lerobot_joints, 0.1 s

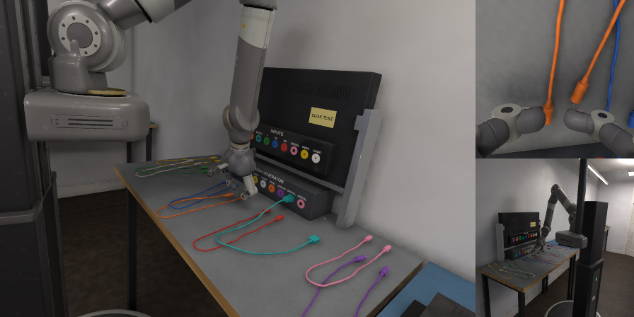R joints 14 46 16 133 -22 -10 -81, 472 81 34, 20 25 -95, -27 94 19, 17, tips 0 -21 158, 30 125 157, 0 19 160, -30 125 157. Torso joints 851. Base. Camera 93 -637 391, 43 85 -28, 90 -42 11
{"j1.pos": 14.1, "j2.pos": 45.6, "j3.pos": 16.1, "j4.pos": 133.0, "j5.pos": -22.4, "j6.pos": -10.4, "j7.pos": -80.9, "grip.pos": 11, "thumb_x.pos": 0.0, "thumb_y.pos": -21.2, "thumb_z.pos": 157.8, "index_x.pos": 30.3, "index_y.pos": 124.6, "index_z.pos": 156.9, "middle_x.pos": 0.0, "middle_y.pos": 19.2, "middle_z.pos": 160.2, "ring_x.pos": -30.3, "ring_y.pos": 124.6, "ring_z.pos": 156.9, "t1.pos": 850.7, "forward.pos": 0.0, "left.pos": 0.0, "turn_left.pos": 0.0}

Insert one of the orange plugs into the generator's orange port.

{"j1.pos": 13.0, "j2.pos": 48.9, "j3.pos": 14.8, "j4.pos": 132.2, "j5.pos": -17.1, "j6.pos": -13.4, "j7.pos": -85.0, "grip.pos": 11, "thumb_x.pos": 0.0, "thumb_y.pos": -21.3, "thumb_z.pos": 157.7, "index_x.pos": 30.3, "index_y.pos": 124.8, "index_z.pos": 156.8, "middle_x.pos": 0.0, "middle_y.pos": 19.3, "middle_z.pos": 160.1, "ring_x.pos": -30.3, "ring_y.pos": 124.8, "ring_z.pos": 156.8, "t1.pos": 851.0, "forward.pos": 0.2, "left.pos": 0.0, "turn_left.pos": 0.0}
